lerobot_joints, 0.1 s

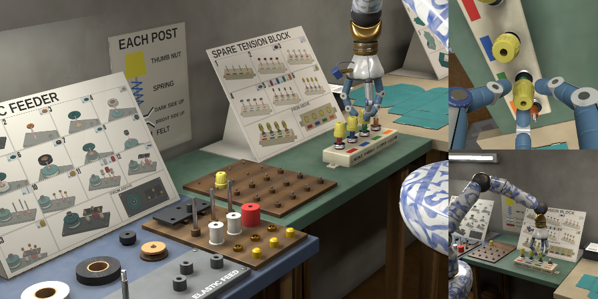R joints 18 48 -43 89 36 59 -8, 421 -371 92, -1 0 -100, 47 -88 -1, 32, tips 0 -24 147, 21 12 147, -20 12 147. Torso joints 521. Base. Camera -34 1266 582, 44 -84 -32, -89 -45 -4
{"j1.pos": 17.6, "j2.pos": 47.6, "j3.pos": -42.9, "j4.pos": 88.6, "j5.pos": 35.6, "j6.pos": 58.7, "j7.pos": -8.4, "grip.pos": 22, "thumb_x.pos": 0.0, "thumb_y.pos": -24.0, "thumb_z.pos": 146.6, "index_x.pos": 20.9, "index_y.pos": 11.7, "index_z.pos": 146.8, "middle_x.pos": -20.4, "middle_y.pos": 11.9, "middle_z.pos": 146.6, "t1.pos": 520.6, "forward.pos": 0.0, "left.pos": 0.0, "turn_left.pos": 0.0}

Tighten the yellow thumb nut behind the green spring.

{"j1.pos": 21.8, "j2.pos": 45.1, "j3.pos": -36.2, "j4.pos": 88.8, "j5.pos": 30.1, "j6.pos": 56.4, "j7.pos": -32.5, "grip.pos": 23, "thumb_x.pos": 0.0, "thumb_y.pos": -24.2, "thumb_z.pos": 146.9, "index_x.pos": 21.2, "index_y.pos": 11.8, "index_z.pos": 146.9, "middle_x.pos": -20.7, "middle_y.pos": 12.0, "middle_z.pos": 146.7, "t1.pos": 520.6, "forward.pos": -0.1, "left.pos": 0.0, "turn_left.pos": 0.0}
